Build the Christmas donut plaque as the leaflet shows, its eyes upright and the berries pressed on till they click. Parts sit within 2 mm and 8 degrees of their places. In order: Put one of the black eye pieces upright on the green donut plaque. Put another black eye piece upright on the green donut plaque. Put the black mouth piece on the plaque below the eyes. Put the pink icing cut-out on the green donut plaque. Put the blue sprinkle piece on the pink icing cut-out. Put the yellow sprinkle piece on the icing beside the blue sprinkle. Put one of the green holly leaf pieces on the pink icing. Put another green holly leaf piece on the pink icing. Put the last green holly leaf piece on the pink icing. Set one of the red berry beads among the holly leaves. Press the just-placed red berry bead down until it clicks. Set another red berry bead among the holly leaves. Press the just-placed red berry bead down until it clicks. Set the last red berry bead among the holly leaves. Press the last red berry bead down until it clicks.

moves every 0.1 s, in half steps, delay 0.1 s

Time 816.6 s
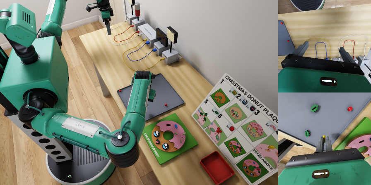C550 R498716401500600500590500456008e479648314 L442669520500600500480500598110e367629572

R572494432500582500500e481496464
R572498432500584500500e484496473
R572498434500584498500e486502475
R568498440498578498500e490504481
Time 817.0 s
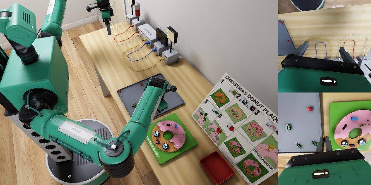C550 R513715388499600500550501413008e474647306 L442669520500600500480500598110e367629572

R561502443498570500500e495508490
R548512456500556500500e498508496
R533522467500540498500
R518524479498524498500
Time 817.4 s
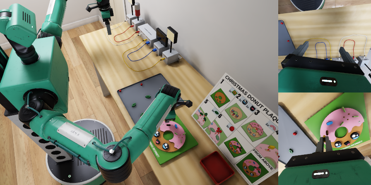C550 R525718377500600500502500400008e472649302 L442669520500600500480500598110e367629572

R509516491
R502508498500504500500
hold
hold
